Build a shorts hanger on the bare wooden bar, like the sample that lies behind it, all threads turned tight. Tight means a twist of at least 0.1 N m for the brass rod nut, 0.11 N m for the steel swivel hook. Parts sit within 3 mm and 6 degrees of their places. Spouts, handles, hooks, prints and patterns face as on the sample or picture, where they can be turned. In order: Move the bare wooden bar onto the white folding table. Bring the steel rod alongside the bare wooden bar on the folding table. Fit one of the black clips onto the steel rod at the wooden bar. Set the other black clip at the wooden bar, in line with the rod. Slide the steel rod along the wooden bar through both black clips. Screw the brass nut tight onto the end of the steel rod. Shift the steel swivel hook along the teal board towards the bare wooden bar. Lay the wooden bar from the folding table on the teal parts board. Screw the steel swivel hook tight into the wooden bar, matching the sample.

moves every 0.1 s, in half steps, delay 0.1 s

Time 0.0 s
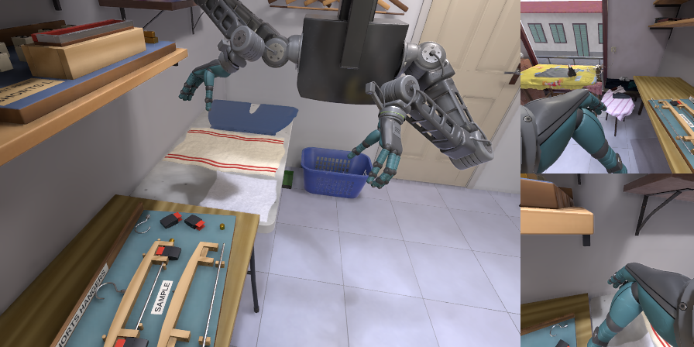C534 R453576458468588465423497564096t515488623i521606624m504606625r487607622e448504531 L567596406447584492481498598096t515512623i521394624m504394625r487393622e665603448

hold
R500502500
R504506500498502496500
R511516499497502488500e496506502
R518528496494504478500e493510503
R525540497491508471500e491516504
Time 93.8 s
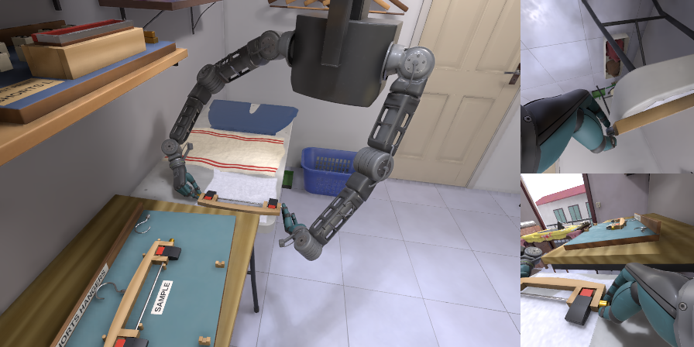C534 R441684482566574488482500402003t516534625i516560626m507545563r490543556e447592570 L529687469470459586495411456008t515470625i515436626m506456574r490460566e598624456

L500502500496502502500t500499500i500505500
L499498498484500503500t500494498i500505498m500500499
L499494498468500506500t501489496i502509496m500500497r500500498
L501492497457500507500t501485495i502511495r500500497
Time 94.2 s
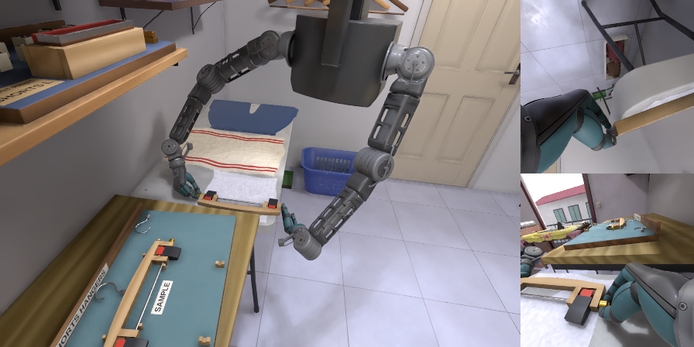C534 R441684482566574488482500402003t515534625i516560626m507545563r490543556e447592570 L529687469471462588496409460005t515469625i515441626m506456574r490460566e600625457

L501492497444500508500i502511496m500500497r500500497
L499490498436500509500t501487496m500500497r500500497
L502488499425500510500m500500497r500500497
L500486500414500513500m500500497r500500497
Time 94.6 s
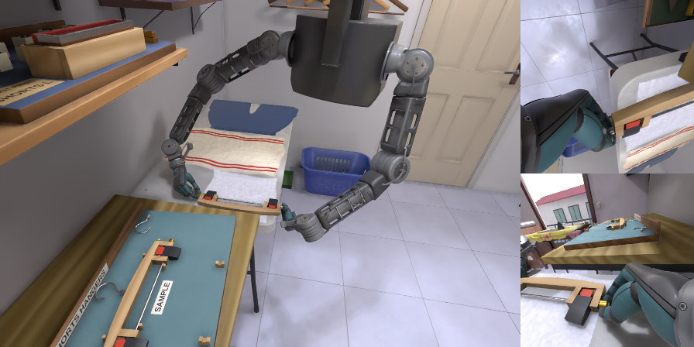C534 R441684482566574488482500402003t515534625i516560626m507545563r490543556e447592570 L529686469472502596502400502004t515468625i516441625m506456570r490460562e622629462

L500484504406500515500
L502486508404500515500i501510497m500500497r500499497
L502486510407500514500e560494516
L501490511412500514500m500500497r500499498e546494519
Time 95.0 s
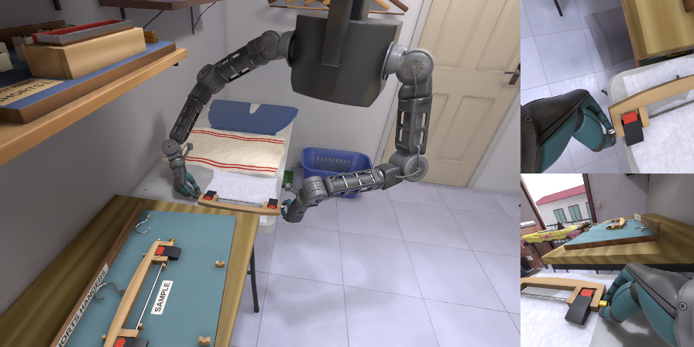C534 R441684482566574488482500402003t515534625i516560626m507545563r490543556e447592570 L529686469470558576510423563004t515468624i516441625m506456567r490459558e637629466

L501492511416500514500e532498532
L501494513418500513500i502511496m500500497r500499499e523504546
L502498514417500511500e514506551
L500498515417500511500e505506548
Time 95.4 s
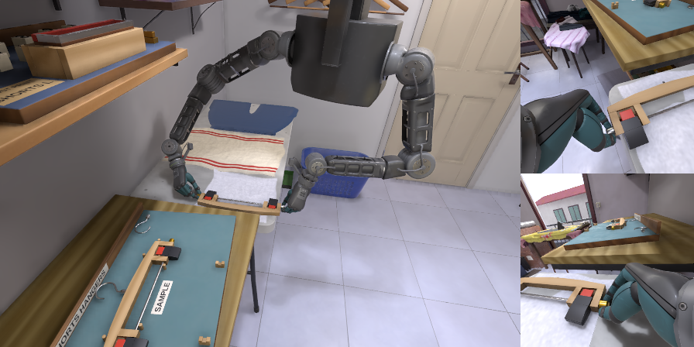C534 R442684482566574488482500402003t515534625i516560626m507545563r490543556e447592570 L529685469464585538515465592004t515467624i516441626m506455564r490458557e642629471

L500500515417500511500e494506545
L502504514415500512500e482508537
L502508514409500513500e467510528
L501508513404500515500e446512520
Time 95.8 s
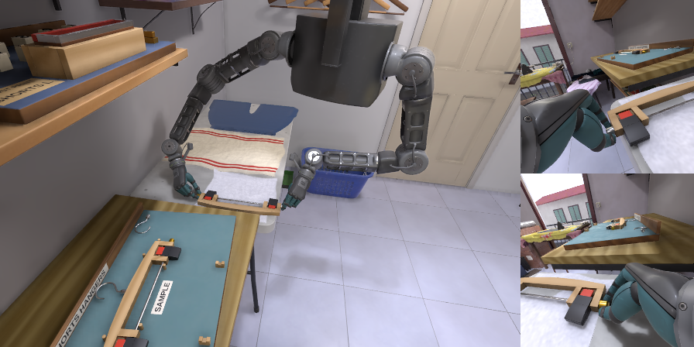C534 R441684482566574488482500402003t515534625i516560626m507545563r490543556e447592570 L529685470456587479515530594004t516467624i516440626m506456563r490458556e640630482

L501510513406500515500e429512517
L501512511409500513500
L499510507422500512500
L500508504434502510500
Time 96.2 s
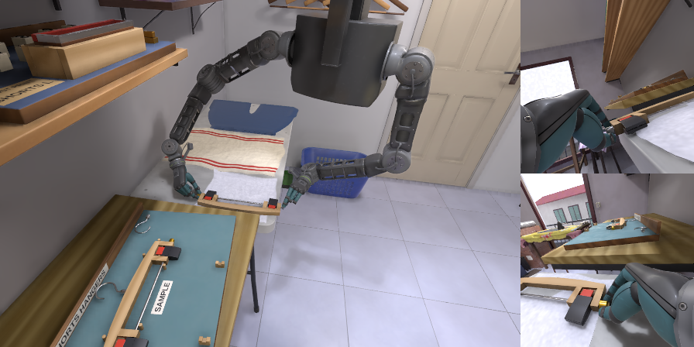C534 R442684482566574488482500402003t515534625i516560626m507545563r490543556e447592570 L530686471449553432510582556003t516466624i516440626m506456563r490458556e624633486

L501506502459500506500
L500504500481500502500
hold
L501500497
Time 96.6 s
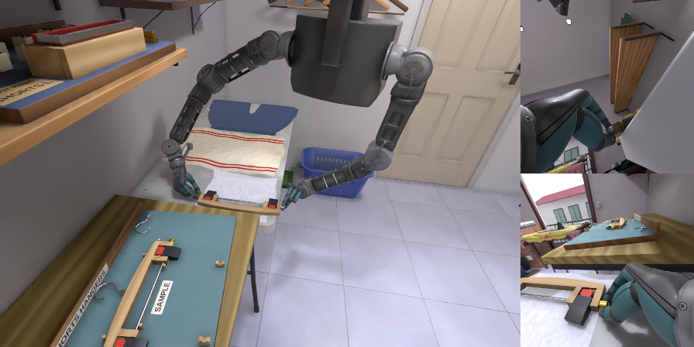C534 R441684482566574488482500402003t515534625i516560626m507545563r490543556e447592570 L529686471447532422507594534003t515466624i516440626m506456563r490458556e615632488

hold
Lt500491497i502511496r500499499
Lt500496499i501505499r500499500
Lt500501500i500499500r500501500
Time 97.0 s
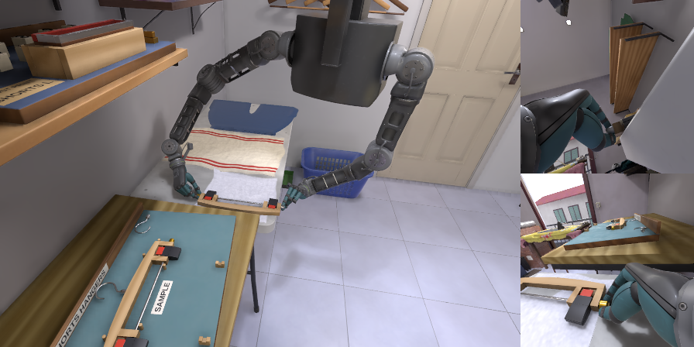C534 R441684482566574488482500402003t515534625i516560626m507545563r490543556e447592570 L529686471447532422507594534003t515467624i516440625m506456563r490457556e616632488

Lt500502500i499497500r500501501
Lt500504500i499495500
hold
Li500497500m500500502r500500501
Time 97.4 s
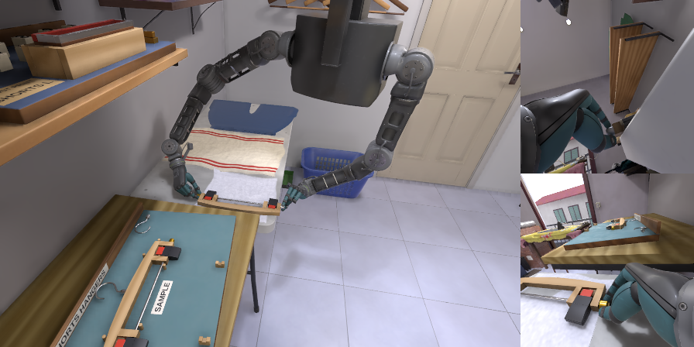C534 R441684482566574488482500402003t515534625i516560626m507545563r490543556e447592570 L529686471447532422507594534008t515470624i515437626m506456563r490458557e616632488

Lm500503504r500501505
L500500500502500499500t500501500m500500505r500501505
L499498498521500497500m500500504r500501506
L500494496547498492500m500498505r500501505
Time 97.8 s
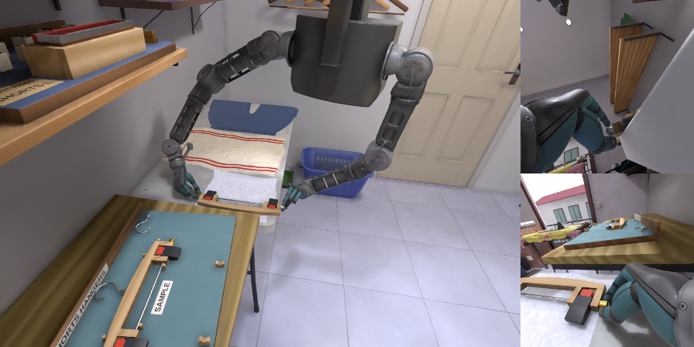C534 R441684482566574488482500402003t515534625i516560626m507545563r490543556e447592570 L529686471447533422507594534011t515472624i515434626m506457566r490459561e616632487

L501490493569498488500m500500506
L500488491580500488500m500500505
L499488487589500488500m500500502
L496490486597500486500m500500501
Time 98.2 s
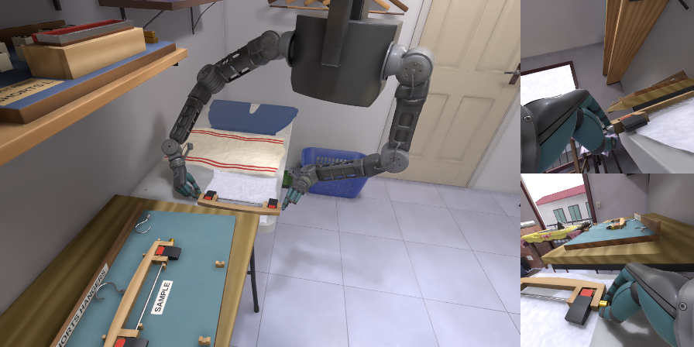C534 R442684482566574488482500402003t515534625i516560626m507545563r490543556e447592570 L530686470452571448513564575012t515472624i515434626m506457573r490460566e636631484

L496492486600500487500e556488521
L496492486592498489500
L499496487584498490500
L496500486581500489500
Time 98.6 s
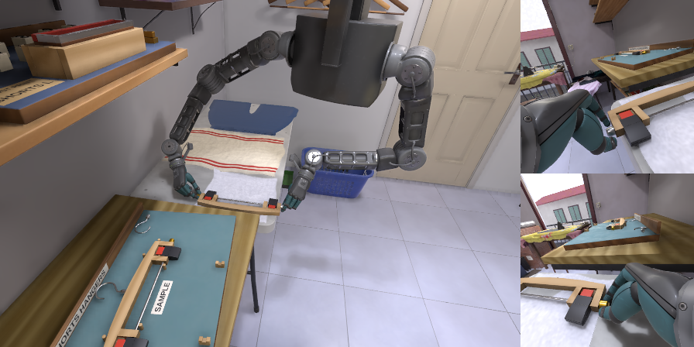C534 R442684483566574488482501402003t515534625i516560626m507545563r490543556e447592570 L530686470459591504515503599012t515472624i515434626m507457574r490460566e643630486

L496504486580500488500e484502450
L498506490580500488500
L499508489582500487500
L500512491588500486500
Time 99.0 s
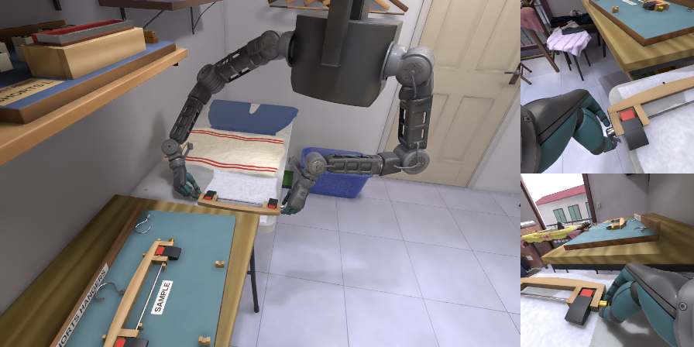C534 R441684482566574488482500402003t515534625i516560626m507545563r490543556e447592570 L529686469466578552513449585012t515472624i515434626m507457574r490460566e639630476

L498514492594500485500
L499516494601500485500
L498516496603500486500
L497514499593500488500e419492447
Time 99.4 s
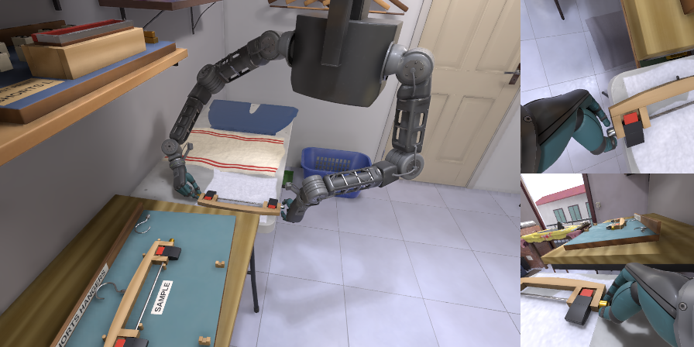C534 R441684482566574488482500402003t515534625i516560626m507545563r490543556e447592570 L529686468471532590506406535012t515472624i515434626m507457574r490460566e625631468

L498512501583500489500e419486449
L502512499572500489500e417484459
L502510504561500490500e420482469
L500510504549500491500
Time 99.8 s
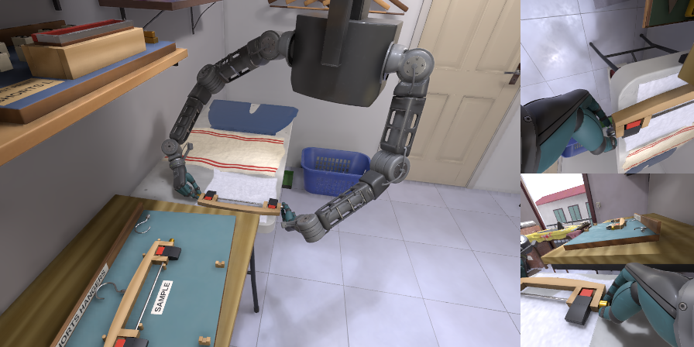C534 R442684482566574488482500402003t515534625i516560626m507545563r490543556e447592570 L529687469471479593499402478012t515472624i515434626m507457574r490460566e609628459

L502508504539500493500
L502504504524500495500
hold
L503502501
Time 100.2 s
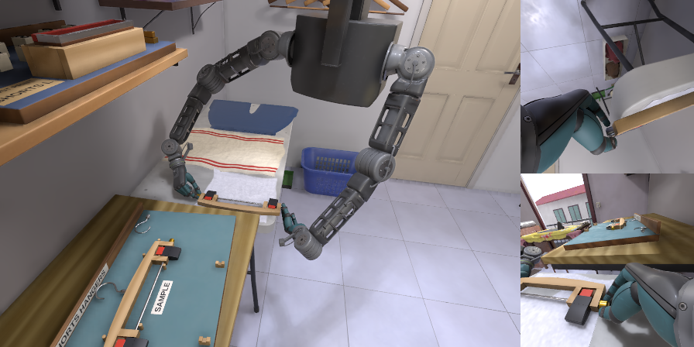C534 R441684482566574488482500402003t515534625i516560626m507545563r490543556e447592570 L528687469470459586496410456012t515472624i515434626m507457574r490460566e599624456

hold
hold
Lt500495500i500506500
hold
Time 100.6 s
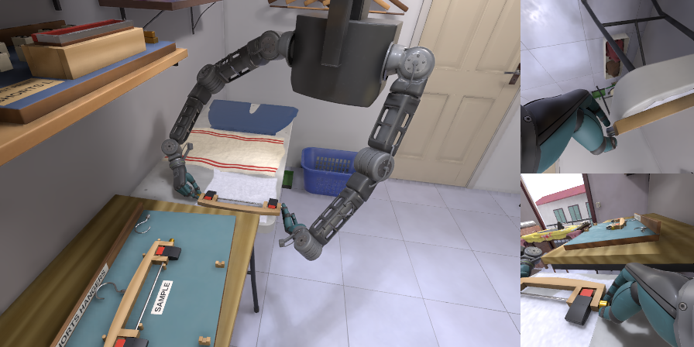C534 R441684482566574488482500402003t515534625i516560626m507545563r490543556e447592570 L529687469470459586495410456011t515472624i515434626m507457574r490460566e598624456

Lt500495500i500506500
Lt500501500i501506500
Lt500499500i501503500
Lt500494498i501505498
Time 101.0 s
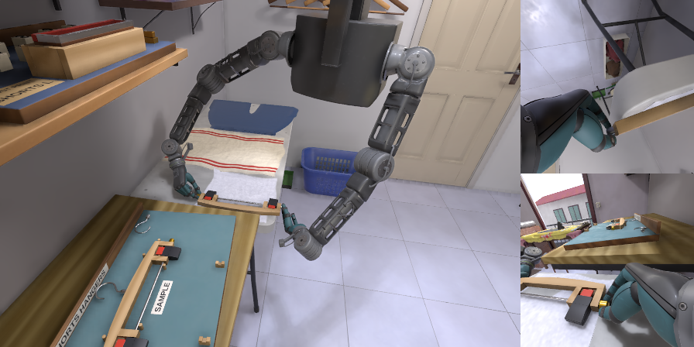C534 R441684482566574488482500402003t515534625i516560626m507545563r490543556e447592570 L529687469470459586495410456006t515470625i516441626m507457574r490460566e598624456

Lt501488497i501508497m500500497r500500497
Lt501487496i501511496
Lm500500497r500500497
Lt501488497i502512496m500500497r500500497
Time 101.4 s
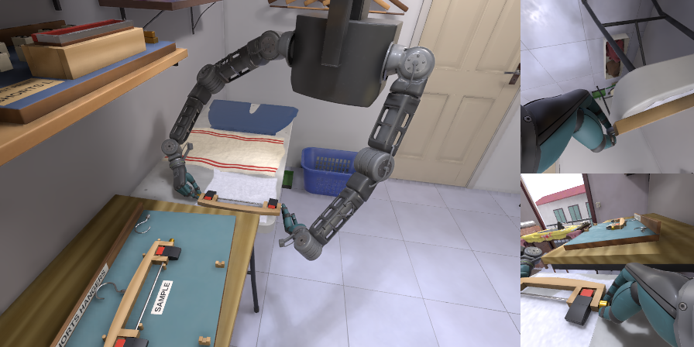C534 R441684482566574488482500402003t515534625i516560626m507545563r490543556e447592570 L529687469470459586495410456004t515468624i516441626m507456572r490460563e598624456

L500500500494500501500m500500497
L499498498479500503500m500500497r500500497
L501496497465500505500
L501492497453500508500i502511496m500500497r500499497
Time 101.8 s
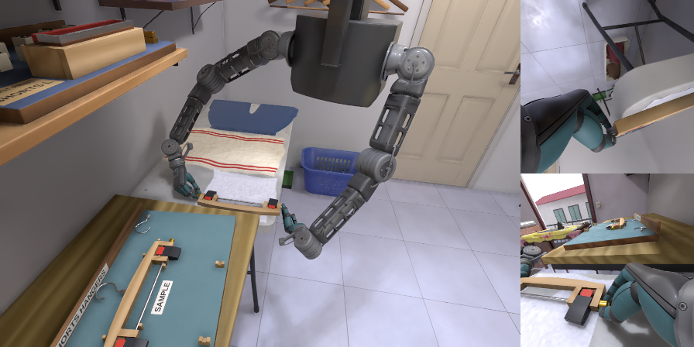C534 R441684482566574488482500402003t515534625i516560626m507545563r490543556e447592570 L529687469470467590496407465004t515468625i516442626m507456568r490460560e606627458

L501490497442500509500
L499488498433500508500
L500486500422500512500m500500497r500499499
L499484503410502515500
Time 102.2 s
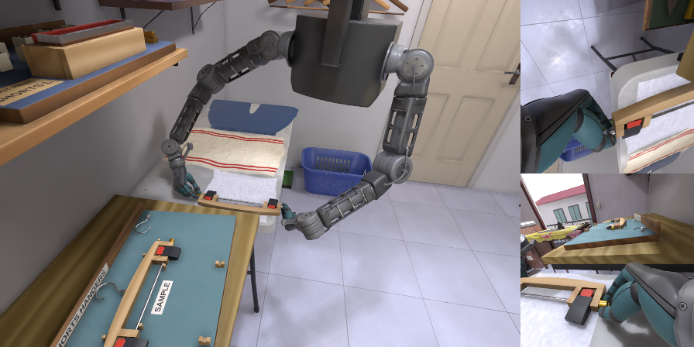C534 R441684482566574488482500402003t515534625i516560626m507545563r490543556e447592570 L529687469471506596501400507004t515468625i516442625m507456565r490459557e624629462

L501484506406502515500
L500484509406500515500t501487496i501510497m500499499r500499499
L501486511410500515500e554494517
L501488513414500513500e540496521
